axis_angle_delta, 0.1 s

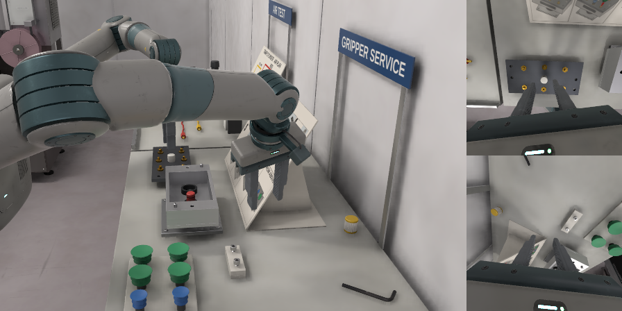R 681 -151 140, 4 40 -92, -92 -33 -18, 46. L 453 303 88, 0 0 -100, 27 -96 0, 46. Base. Camera 571 -1010 584, 5 92 -38, 100 -5 1

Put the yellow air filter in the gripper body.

right position: 3.5 -0.2 -0.3; rotation: 0.27 0.14 -0.95 12.1
left position: 0.0 0.0 0.0
base: 0.0 0.0 0.0
